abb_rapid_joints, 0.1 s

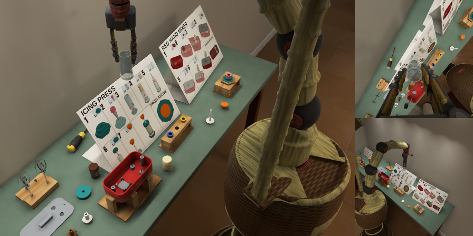R joints -23 13 17 83 1 66 -120, 586 240 1245, 1 1 -100, -61 -79 -1, 42. Torso joints 327. Base. Camera -315 750 1960, 54 -45 -71, -63 -77 1
MoveAbsJ [-23.0,12.8,17.4,82.8,0.5,66.1,-119.8], vmax, fine, tool0;
g_MoveTo 42.4;
Set_torso [327.4];
Set_base [0.0,0.0,0.0];

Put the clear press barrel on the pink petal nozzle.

MoveAbsJ [-16.9,8.9,18.9,87.5,0.3,64.4,-125.1], vmax, fine, tool0;
g_MoveTo 33.9;
Set_base [0.1,0.1,0.0];
